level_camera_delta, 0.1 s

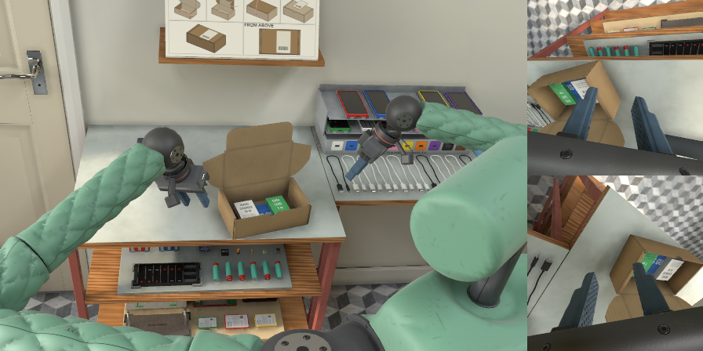R 312 892 1196, -42 91 0, -51 -23 -83, 40. L -88 893 1042, 31 91 28, -93 23 28, 40. Base. Camera 1062, 5 61 79, 100 -8 0

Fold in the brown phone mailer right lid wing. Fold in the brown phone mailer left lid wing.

R484495528506478506500 L492495532508522499500 B500500500
